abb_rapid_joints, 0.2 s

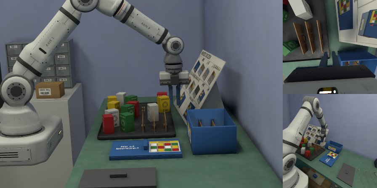R joints -14 35 91 0 54 -78, 627 136 118, 0 0 -100, 100 2 0, 14. Torso joints 472. Base. Camera 572 -1500 520, -4 98 -22, 100 4 -4
MoveAbsJ [-13.5,35.0,91.0,-0.2,53.9,-77.8], vmax, fine, tool0;
g_MoveTo 13.9;
Set_torso [472.4];
Set_base [0.0,0.0,0.0];

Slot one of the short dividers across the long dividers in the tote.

MoveAbsJ [-15.4,34.2,92.6,0.2,53.3,-76.1], vmax, fine, tool0;
Set_base [0.1,0.0,0.0];
